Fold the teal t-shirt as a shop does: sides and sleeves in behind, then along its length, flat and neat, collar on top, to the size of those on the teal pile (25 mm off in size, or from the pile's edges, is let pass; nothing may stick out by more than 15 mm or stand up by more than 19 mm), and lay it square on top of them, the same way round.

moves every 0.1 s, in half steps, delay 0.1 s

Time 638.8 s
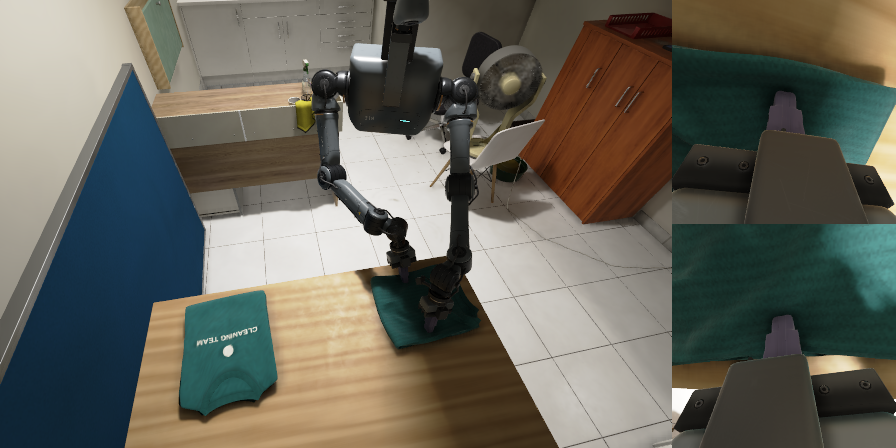C548 R565759410521589461405510470000e497707499 L578759363491594467405482475000e611690463

R476504482494482511500 L513504495501478506500
R476504482496482511500 L512504498501478506500
R476502482496482511500 L512504500501480506500
R476502482495482513500 L512504500501480506500
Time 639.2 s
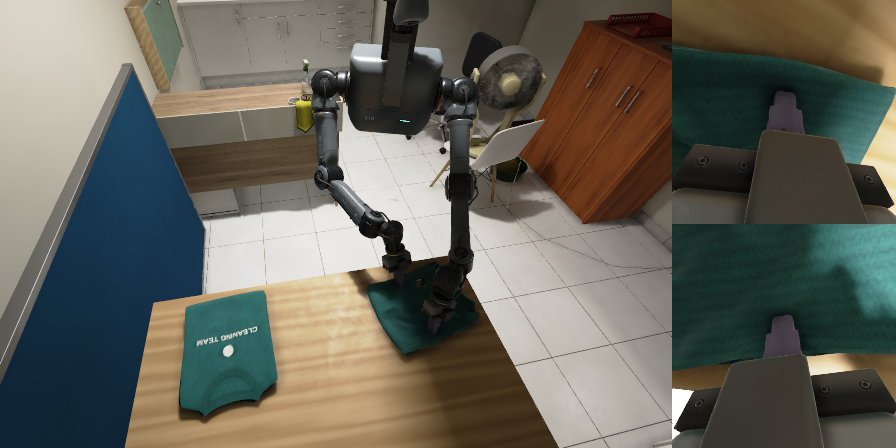C548 R560759406520590460410501457000e494705495 L581759362492594467411478461000e610690463

R478502482495480513500 L511506502501478506500
R478502480496480511500 L511506504501478506500
R478502480496482511500 L511506504503478505500
R478502480497480513500 L511504506503478505500
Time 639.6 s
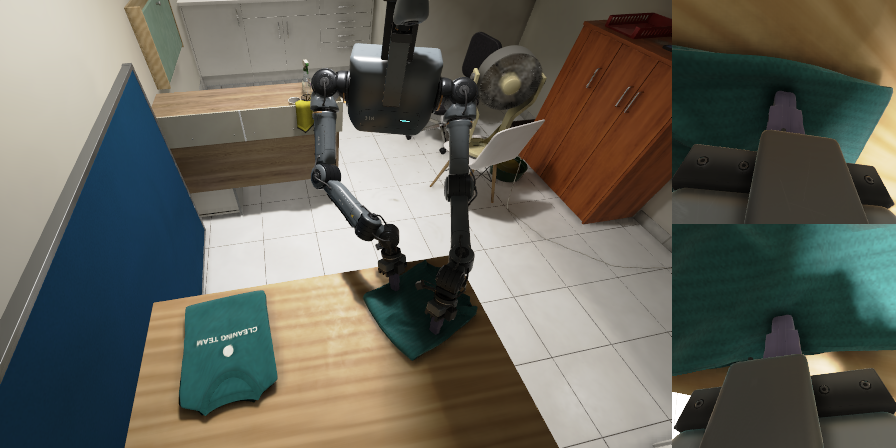C548 R555759401517590460418491444000e491701491 L583760362493594466419475447000e611692465

R480502480497480513500 L509504506503478505500
R479502478496480511500 L510506508504478507500
R479502476496480511500 L508506509502478508500
R477502476497480513500 L508506511501476506500
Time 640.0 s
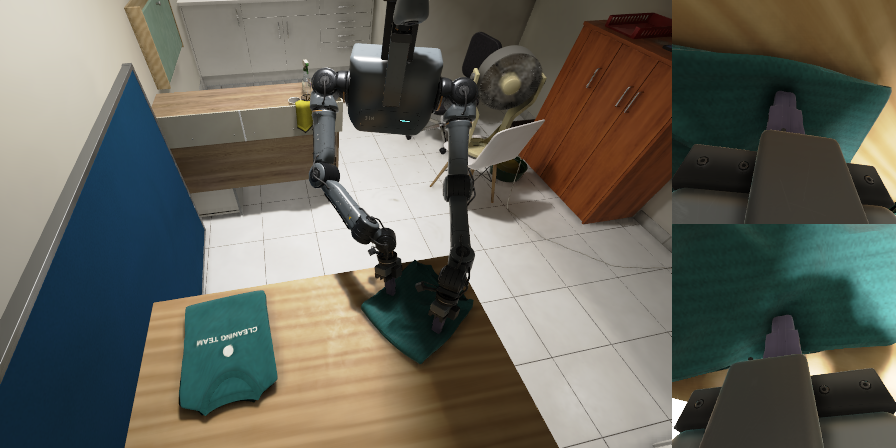C548 R550759397515590460428482432000e490697487 L585759362493594467431472434000e610694466

R479502478497478513500 L509506513503476505500
R481502475496478511500 L507506513504478507500
R481502475496480511500 L506506511504478507500
R483502477497480513500 L507506513504476507500
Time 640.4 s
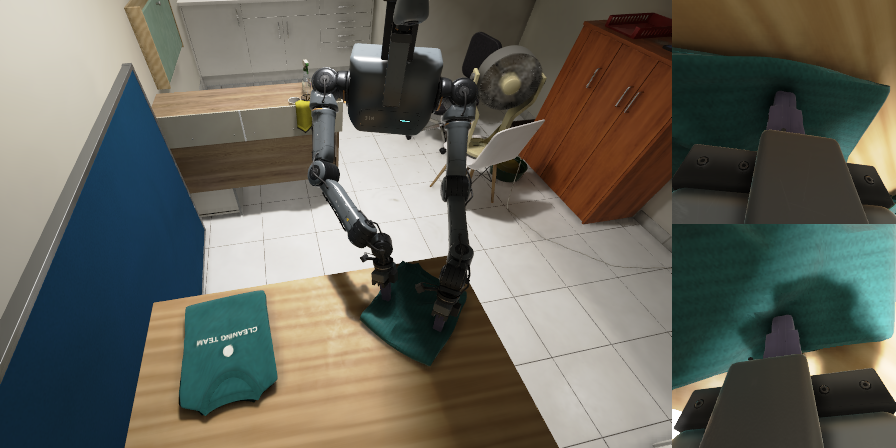C548 R546759391514590460442474422000e490691483 L586760364494594467445469423000e610697469

R485502478497480513500 L505506513503478505500
R485502478496480511500 L503506514503478505500
R487502478496480511500 L501506516504476507500
R488502480498480511500 L502506518504478507500
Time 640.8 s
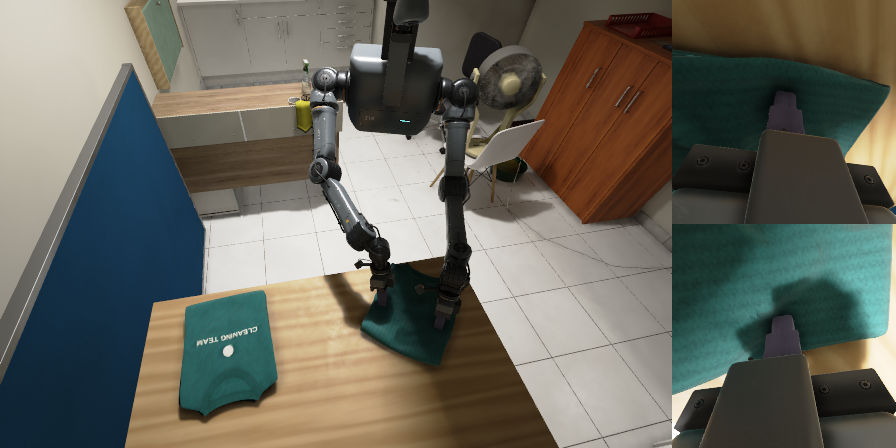C548 R542759386512591459458467415000e491686479 L587760366495594468461468414000e609699471

R490502480498480509500 L502506518503478505500
R489502478496480509500 L500506520505478505500e503512514
R490502480496480511500 L499506523505478505500
R490502482498480511500 L501506524503478505500
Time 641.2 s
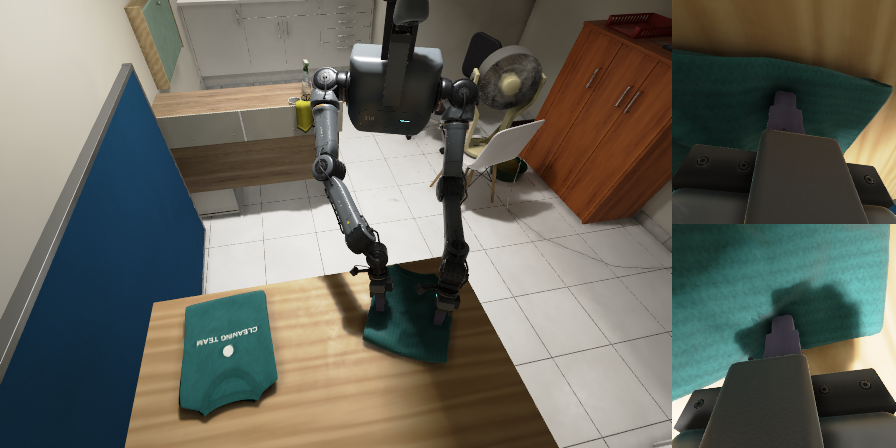C548 R540760381511591459474463411000e495681475 L587760369495595469477469408000e608702474

R492502481498480509500 L499506525504478507500
R492504483496480509500 L497506525504478507500
R496502482496480511500 L497506525505478505500
R499500486498480511500 L497504525505480505500
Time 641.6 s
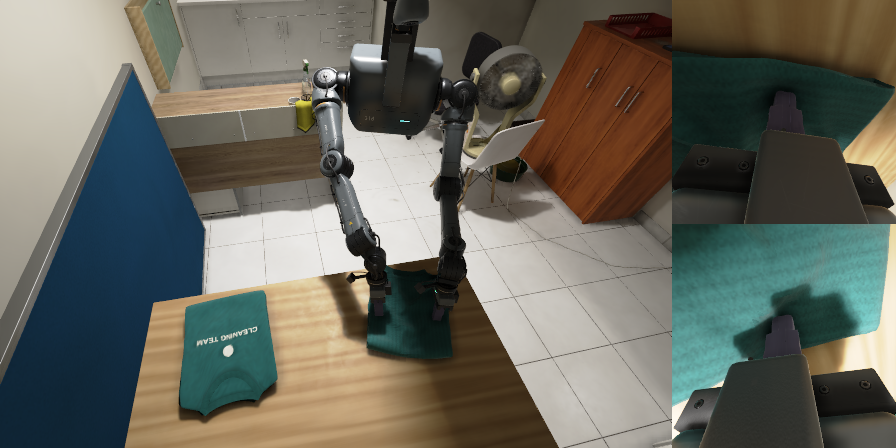C548 R538760377511591459492460409000e501675473 L587760374496595470494470405000e607706479

R504502489498482509500e521494502 L499504525503480505500
R498504492498484509500e491518506 L499506525503482505500
R494502491498486509500e495512505 L495506524503484504500
R496502493499488506500 L496504521503486504500
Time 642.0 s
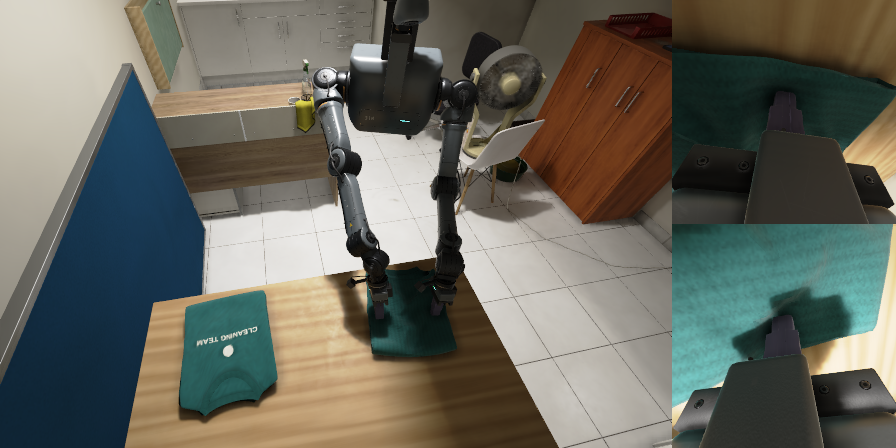C548 R538760374510591459507459409000e508672473 L586760378496596471509472405000e606709483

R501502496501490504500 L500504518503488504500
R502504498501492504500 L499504515503490504500
R500504500499494504500 L498504513502494502500
R500502500498494502500 L500504508502496502500
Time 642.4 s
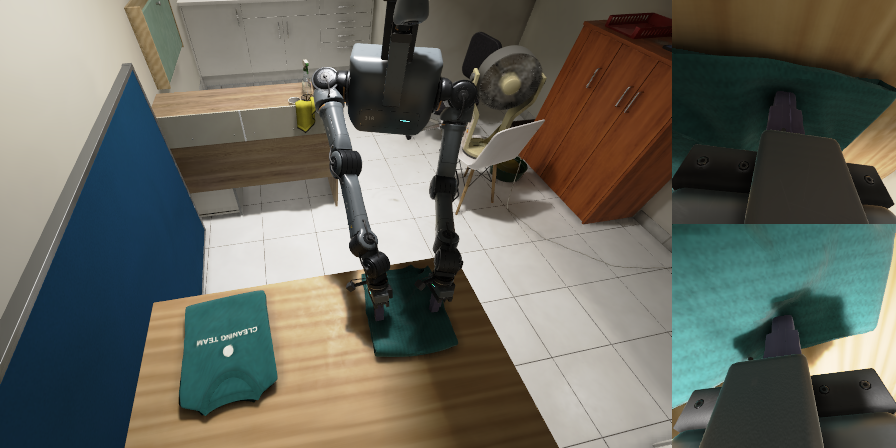C548 R538760373510591461514460410000e509672473 L586760381496596472517473405000e606710485

L499504506
hold
hold
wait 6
R498502502500500502500e495514505 L499504506
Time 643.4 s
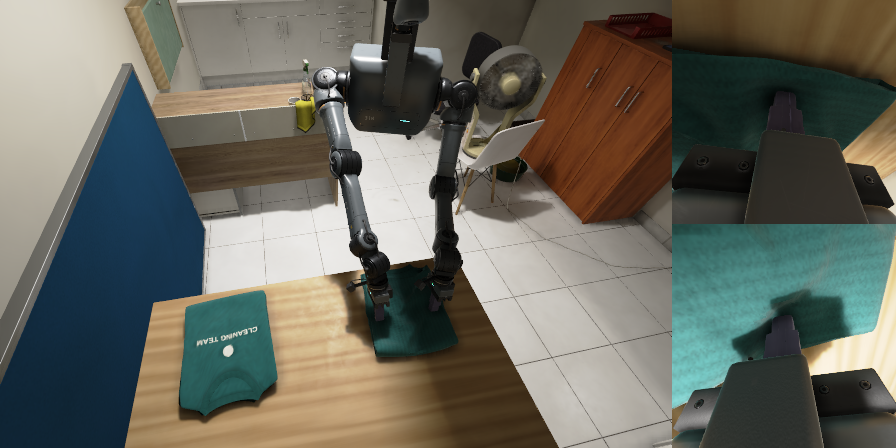C548 R538760373511591461516459410000e509673473 L586760382496596472519473405000e606711486

R499502504e489524508 L500504510502498500500
R498502509502498502500e486524509 L497504517
R497502515e481522506 L496504519502498502500
R495502517504498501500e480524510 L495504524502498502500
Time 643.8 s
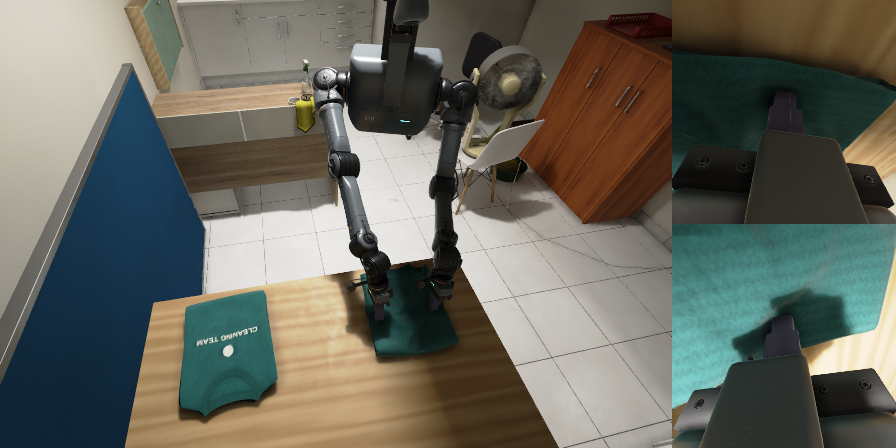C548 R538760374510592461517460410000e507676475 L586760383497596472519474406000e606712487

R496504521505496503500e482526510 L495504527502496500500
R496504521505496503500 L496504529502496500500
R496504521 L495504527502496502500
R496502521504498501500 L495504527
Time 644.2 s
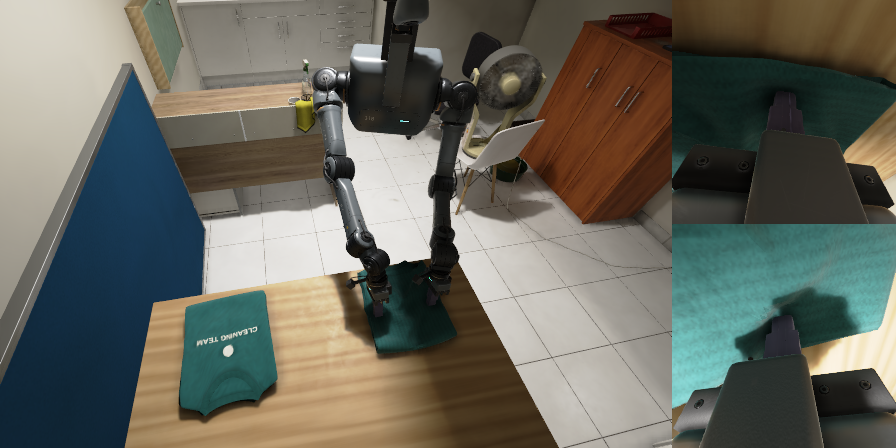C548 R537760377509593464520463409000e503682477 L585760388497596473522474406000e606714491

R495504524505496503500 L495504527502498502500
R497504523504498501500 L495504527
R497504523504498501500 L495504527502498500500
R497502523504498501500 L495504527
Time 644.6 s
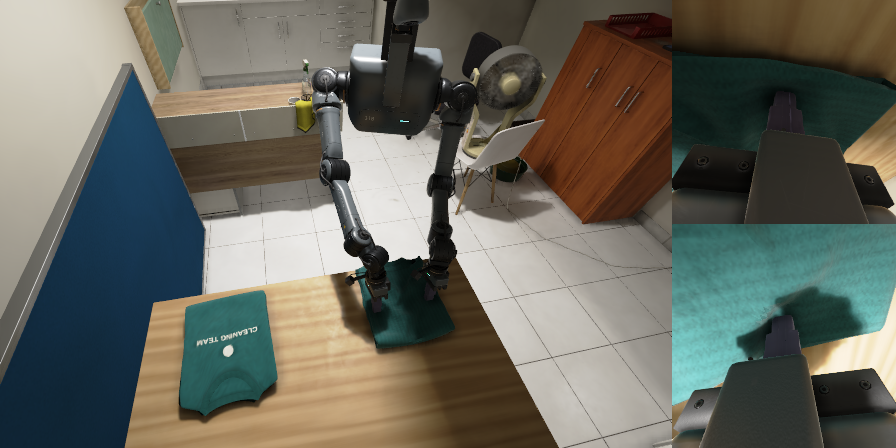C548 R537760382508594467522465409000e499687479 L584760393496596474524475406000e607716495

R497502523504500501500 L497504527
R495502524504500501500 L497504527502500500500
R495504526504500501500 L495504527504500499500
R495502526504500501500 L493504528
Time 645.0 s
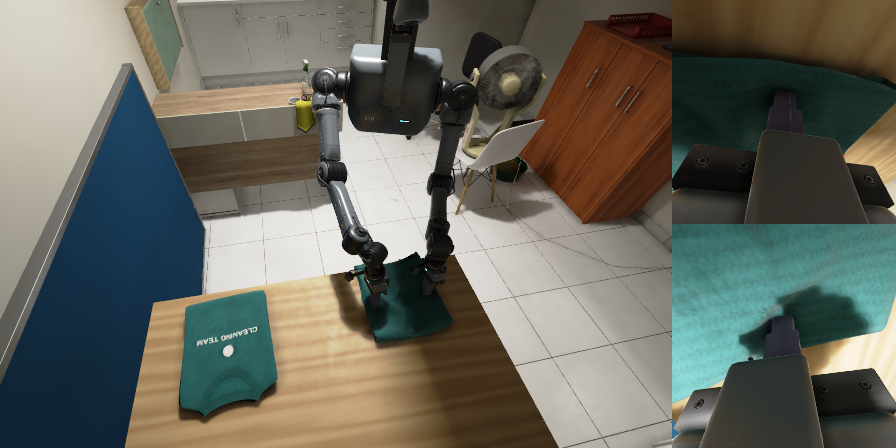C548 R536760386508595469523468408000e497691482 L583760398497597474524476406000e608718499

R495502526504500501500 L495504527
R495504524504500501500 L497504525
R496504521 L497504523502498502500
R497502517 L497504517
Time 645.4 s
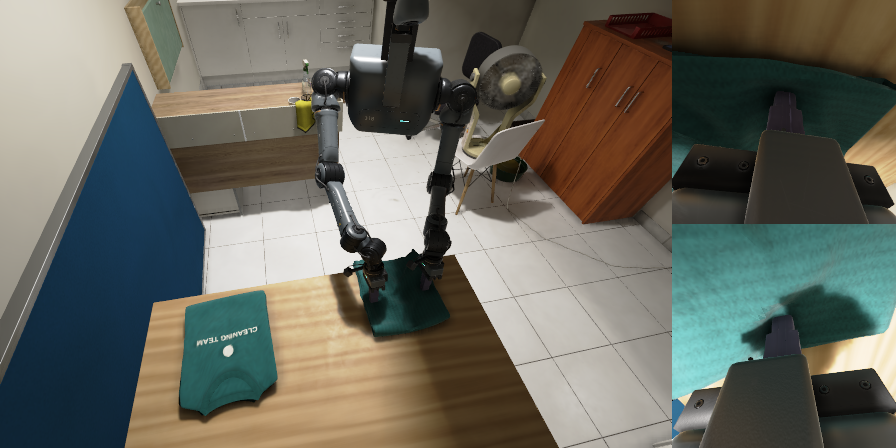C548 R535760391507596472523471407000e495695485 L582760403497597475524476406000e609720503

R498502513502500500500 L497504513
hold
hold
hold
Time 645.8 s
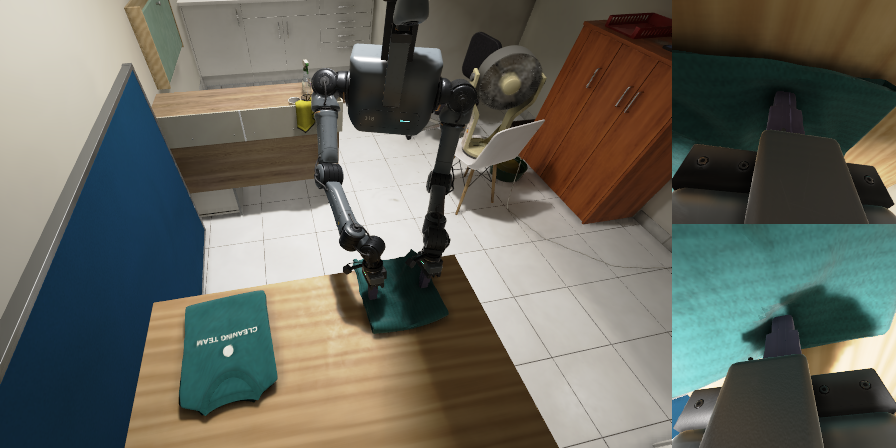C548 R534760394507596473523472407000e494697487 L581760405497597476525477406000e609720505

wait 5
R500500502 L501500504
R500496502 L501496504
R500488502 L499490504
R500482502 L499484504
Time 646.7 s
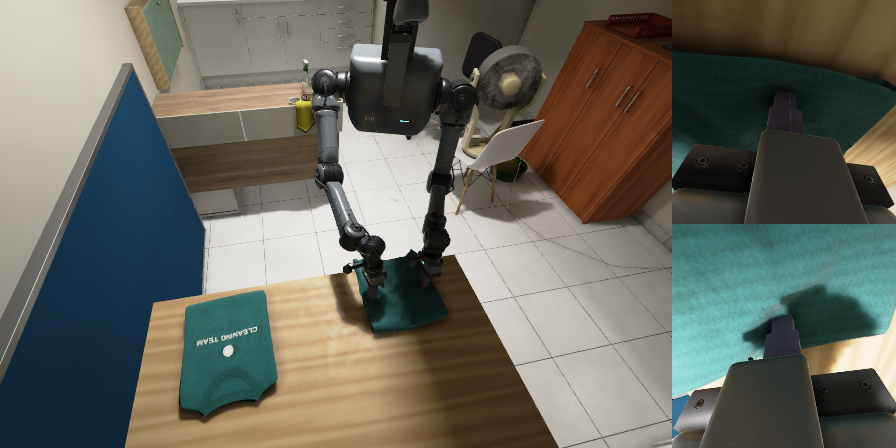C548 R534760394507596473523472407000e494697487 L582759405497597476525477406000e609720505

R501476504 L499478504
R499474504 L501474504
R499472506 L499472504
R499474506500500500507 L499472506498500498507
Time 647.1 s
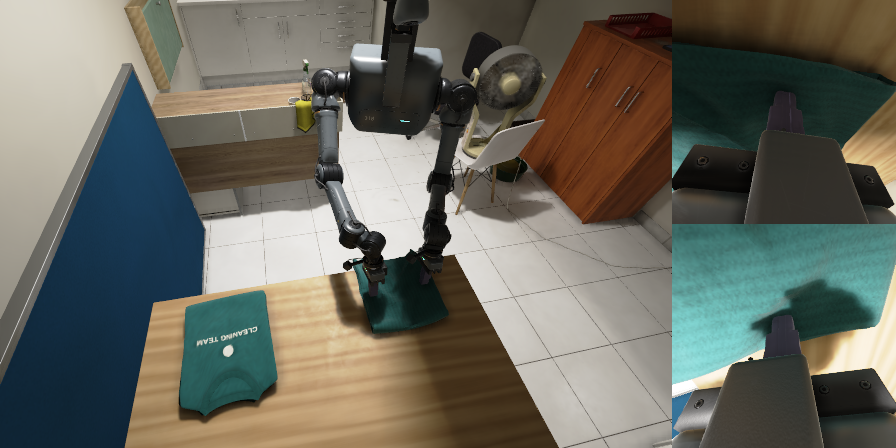C548 R534755395507596473523472407000e495697487 L581755407497597476525478406000e609720504

R498478509492502500500 L500476508491502498500
R496480511484504499512 L500482508483504497512
R493482516478508500500 L497484513475506497500
R491482516471510500520 L493482514469508496520
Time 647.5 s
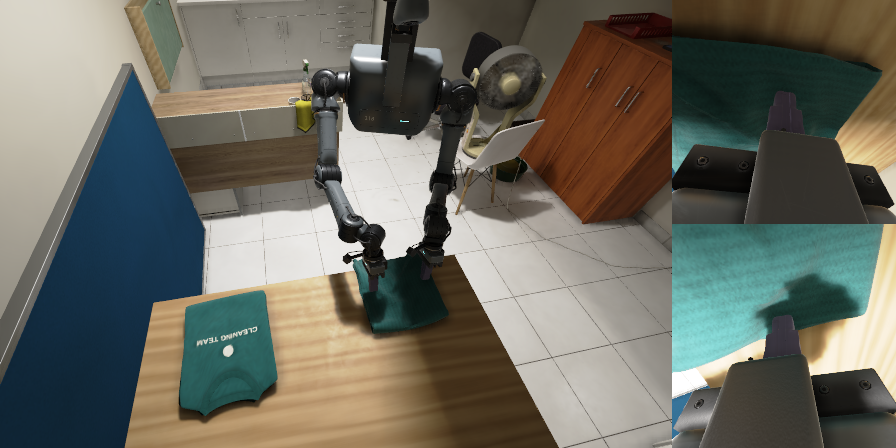C548 R534749396507594467521466408000e493701491 L581749408497595469523471407000e613721507

R492484520467510499500 L492482512467508497500
R489484525467508497507 L490482512467508497507
R487484527469508496500 L486482513467508497500
R485482528469508498507 L483482516467508497508e614462477
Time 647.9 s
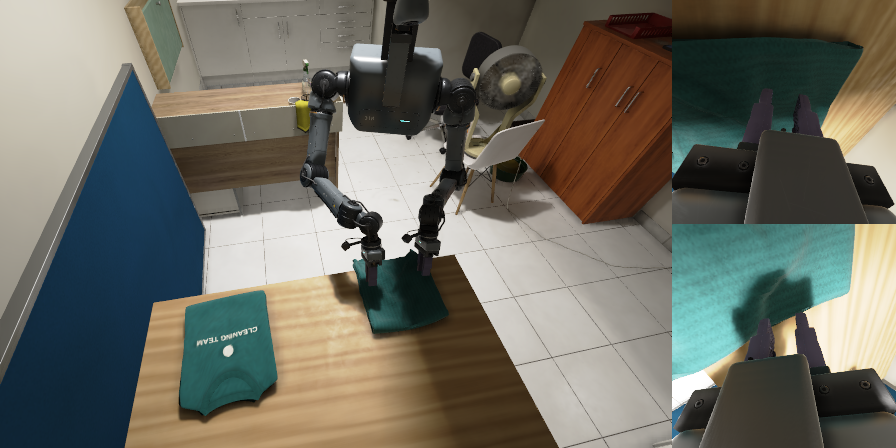C548 R531745401504583445514445418027e477708501 L579745411497585447517448416027e628721513

R484484530469508498500 L481482516469508496500e616442450
R481486535469510498508 L483484516469508496507e592436432
R479488537469510498500 L481488518469508498500e553446432
R475490538471508498507e442438475 L480492522471508498508e518466447
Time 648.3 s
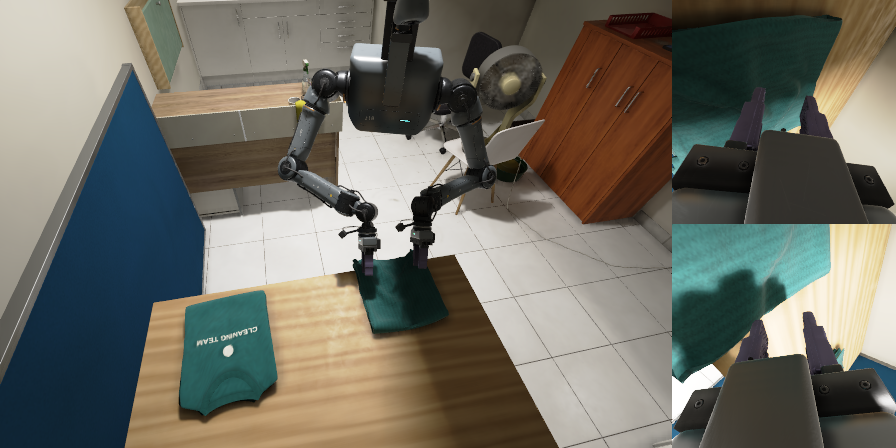C548 R528741408500568426508427433042e456701504 L576741414496569427510428431042e652710503

R473492540473508497500e465440466 L482492522473508495500
R477492539475508497500e490440451 L484494522474506495500
R479492535477508499508e511446445 L485494517477504497507
R482496524484506499500 L488494511483502497500
